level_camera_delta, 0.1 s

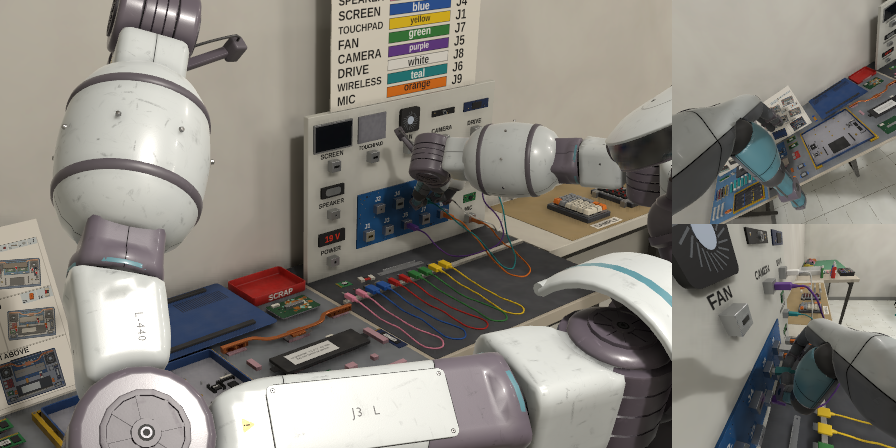R 210 761 1998, -33 82 47, 82 0 57, 0, tips 23 45 133, 27 72 135, 9 55 78. L -241 405 1096, 0 100 0, 63 0 -78, 119, tips 21 14 152, 30 -130 154, 6 -130 154. Base. Camera 887, 1 38 93, 100 -1 0

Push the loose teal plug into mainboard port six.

R500501502t502511495i502489495m500499501 L500500500 B500500500
